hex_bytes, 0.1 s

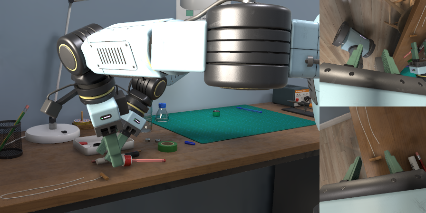R -132 314 977, -51 82 -26, -44 1 90, 57. L -84 233 733, 18 93 31, -30 -25 92, 48. Camera 382, 0 20 98, 100 -1 0

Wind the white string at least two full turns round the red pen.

7AE80D89382A8007BF7B88007FF800800800800910
